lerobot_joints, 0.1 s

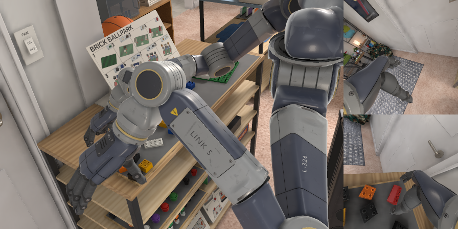R joints -6 51 -46 50 25 -55 14, 624 67 57, 0 -1 -100, 88 48 0, 89, tips 15 -5 124, 24 99 125, 6 98 125, -10 40 66, -22 39 59. L joints 85 71 -61 119 53 -102 49, 402 411 296, 0 0 -100, -82 -57 0, 96, tips 15 12 123, 21 -106 124, 4 -106 125, -13 -107 122, -28 -104 102. Torso joints 687. Base. Camera 144 747 755, 27 -75 -60, -96 -28 -9
{"right_j1.pos": -6.1, "right_j2.pos": 51.2, "right_j3.pos": -45.8, "right_j4.pos": 50.4, "right_j5.pos": 25.4, "right_j6.pos": -55.1, "right_j7.pos": 13.5, "right_grip.pos": 93, "right_thumb_x.pos": 14.9, "right_thumb_y.pos": -5.5, "right_thumb_z.pos": 124.1, "right_index_x.pos": 23.5, "right_index_y.pos": 98.8, "right_index_z.pos": 125.5, "right_middle_x.pos": 6.2, "right_middle_y.pos": 98.5, "right_middle_z.pos": 125.5, "right_ring_x.pos": -9.8, "right_ring_y.pos": 40.0, "right_ring_z.pos": 66.0, "right_little_x.pos": -21.6, "right_little_y.pos": 38.7, "right_little_z.pos": 59.1, "left_j1.pos": 85.4, "left_j2.pos": 71.0, "left_j3.pos": -61.1, "left_j4.pos": 119.3, "left_j5.pos": 52.7, "left_j6.pos": -102.0, "left_j7.pos": 48.7, "left_grip.pos": 100, "left_thumb_x.pos": 15.1, "left_thumb_y.pos": 12.0, "left_thumb_z.pos": 123.1, "left_index_x.pos": 21.1, "left_index_y.pos": -105.7, "left_index_z.pos": 124.2, "left_middle_x.pos": 4.0, "left_middle_y.pos": -106.2, "left_middle_z.pos": 125.3, "left_ring_x.pos": -12.5, "left_ring_y.pos": -106.9, "left_ring_z.pos": 121.5, "left_little_x.pos": -28.1, "left_little_y.pos": -104.4, "left_little_z.pos": 102.2, "t1.pos": 686.7, "forward.pos": 0.0, "left.pos": 0.0, "turn_left.pos": 0.0}

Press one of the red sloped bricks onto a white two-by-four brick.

{"right_j1.pos": -6.2, "right_j2.pos": 50.7, "right_j3.pos": -45.5, "right_j4.pos": 48.4, "right_j5.pos": 26.0, "right_j6.pos": -52.7, "right_j7.pos": 12.4, "right_grip.pos": 83, "right_thumb_x.pos": 14.9, "right_thumb_y.pos": 0.5, "right_thumb_z.pos": 124.1, "right_index_x.pos": 23.5, "right_index_y.pos": 93.8, "right_index_z.pos": 125.5, "right_middle_x.pos": 6.2, "right_middle_y.pos": 94.5, "right_middle_z.pos": 125.5, "right_ring_x.pos": -9.8, "right_ring_y.pos": 40.0, "right_ring_z.pos": 65.6, "right_little_x.pos": -21.4, "right_little_y.pos": 38.7, "right_little_z.pos": 59.2, "left_j1.pos": 85.3, "left_j2.pos": 71.0, "left_j3.pos": -61.1, "left_j4.pos": 119.3, "left_j5.pos": 52.7, "left_j6.pos": -102.0, "left_j7.pos": 48.7, "left_grip.pos": 100, "left_thumb_x.pos": 15.1, "left_thumb_y.pos": 12.0, "left_thumb_z.pos": 123.1, "left_index_x.pos": 21.1, "left_index_y.pos": -105.7, "left_index_z.pos": 124.2, "left_middle_x.pos": 4.0, "left_middle_y.pos": -106.2, "left_middle_z.pos": 125.3, "left_ring_x.pos": -12.5, "left_ring_y.pos": -106.9, "left_ring_z.pos": 121.5, "left_little_x.pos": -28.1, "left_little_y.pos": -104.4, "left_little_z.pos": 102.2, "t1.pos": 686.7, "forward.pos": 0.0, "left.pos": 0.0, "turn_left.pos": 0.0}
